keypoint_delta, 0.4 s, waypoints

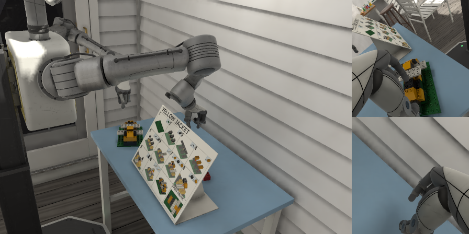R 119 668 1200, 0 100 0, 75 0 67, 26, tips 14 21 134, 16 80 135, 7 47 80, -11 44 71. L -250 687 1435, -3 100 -2, -39 0 92, 31, tips 14 -18 123, 16 -83 124, 7 -47 80, -11 -43 72. Base. Camera 1572, 3 46 89, 100 -6 0

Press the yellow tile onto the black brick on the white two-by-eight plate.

R500500500503500503496500497t500500500m500500500r500500500 L430488622497500493514500513t500500500i500500500m500500500r500500500 B500500500
